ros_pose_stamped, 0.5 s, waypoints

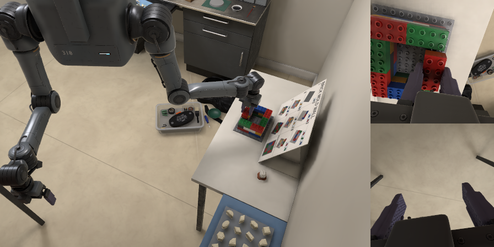R 469 -206 157, 0 0 -100, 0 -100 0, 94. L -80 650 95, 0 0 -100, -45 -89 0, 30. Base. Camera 877 394 1193, -62 -4 -79, -5 100 -1
right_pose: {position: {x: 0.4688, y: -0.2059, z: 0.1570}, orientation: {x: -1.000, y: 0.000, z: 0.000, w: 0.000}}
right_gripper: {position: 0.0940}
left_pose: {position: {x: -0.0799, y: 0.6501, z: 0.0947}, orientation: {x: 0.972, y: -0.233, z: 0.001, w: 0.002}}
left_gripper: {position: 0.0303}
base: {forward: 0.0000, left: 0.0000, turn_left: 0.000}

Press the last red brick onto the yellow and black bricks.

right_pose: {position: {x: 0.4689, y: -0.2059, z: 0.1570}, orientation: {x: -1.000, y: 0.000, z: 0.000, w: 0.000}}
left_pose: {position: {x: -0.0789, y: 0.6513, z: 0.0838}, orientation: {x: 0.972, y: -0.233, z: 0.001, w: 0.002}}
left_gripper: {position: 0.0003}
base: {forward: 0.0001, left: -0.0002, turn_left: 0.000}
